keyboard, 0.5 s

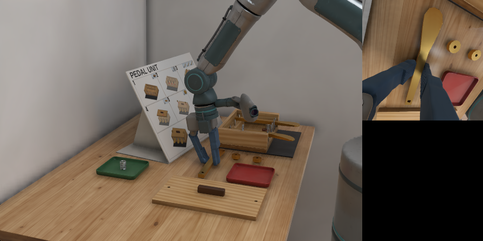R 108 546 1363, 19 98 -5, 93 -19 -31, 17. Base. Camera 561, 1 30 95, 100 -2 0

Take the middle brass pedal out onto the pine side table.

> f5 z15
